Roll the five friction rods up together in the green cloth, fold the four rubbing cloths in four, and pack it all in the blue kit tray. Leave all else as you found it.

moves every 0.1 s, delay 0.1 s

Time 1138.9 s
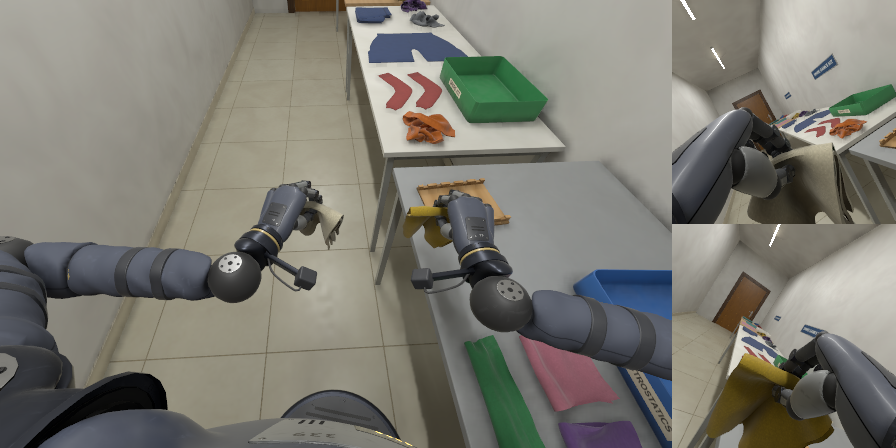C552 R552605337496569572507429570000t516541623i520557625m503556624r487551621l472553609e628582255 L489605341537568563485572432006t513463623i521443626m504440626r487447622l472446609e387583292 E510552

B561500501
B557500501
Lt504483494 B549500500
B540500500
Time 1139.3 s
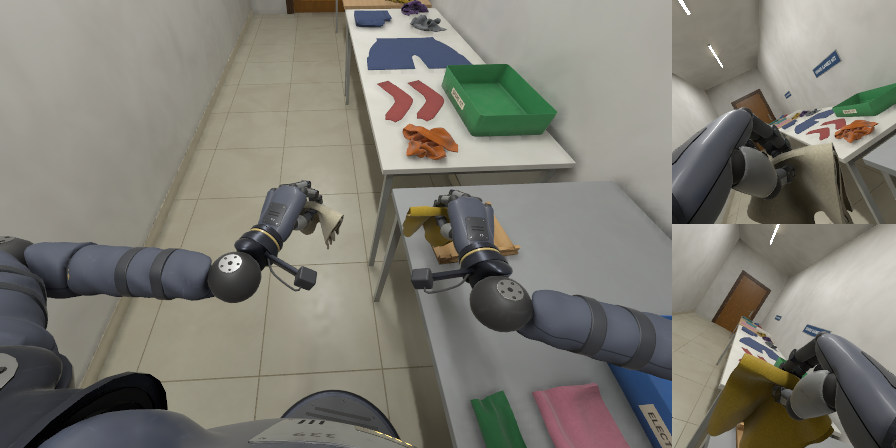C552 R552605337496570572507429570000t516541623i520557625m503556624r487551621l472553609e628582254 L489605341537568563485571432006t513463623i521443626m504440626r487447622l472446609e387583290 E510552

Li499512496 B529500500
B517500500
Lm501508497 B505500499
Ll501501500 B500500494
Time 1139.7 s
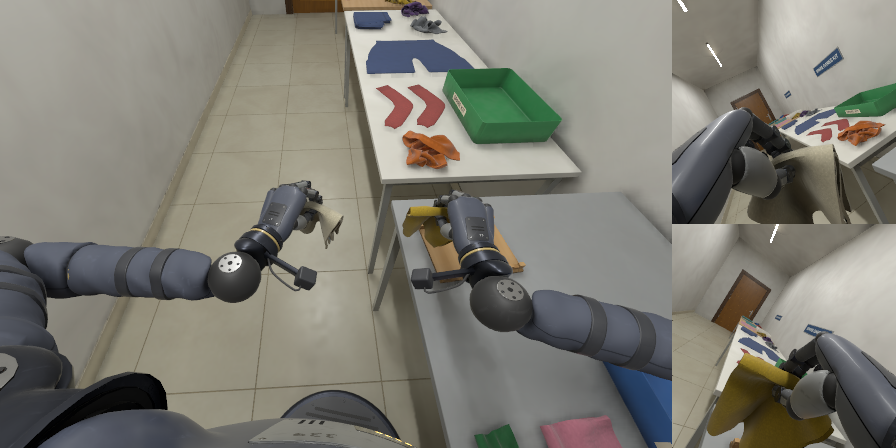C552 R552605337496570571507429570000t516541623i520557625m503556624r487551621l472553609e628582254 L489605341537568563485571432006t513463623i521443626m504440626r487447622l472446609e387583290 E510552

B499500487
B500500478
L502501502500501500500r500502500 B500500470
R502501501 Lt504482494 B500500463
